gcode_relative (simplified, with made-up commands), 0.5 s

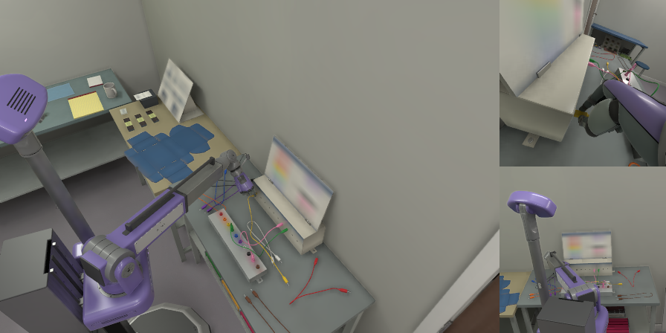R 686 357 80, 34 3 -94, 8 -100 0, 0, tips 9 45 120, 15 64 122, 6 33 70, -8 29 63, -17 31 56. Base. Camera 335 -735 1392, 21 68 -70, 95 -32 -3

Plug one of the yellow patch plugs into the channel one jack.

G91 G1 X3.3 Y1.7 Z-1.6 A0.2 B0.0 C-3.9 S0.0
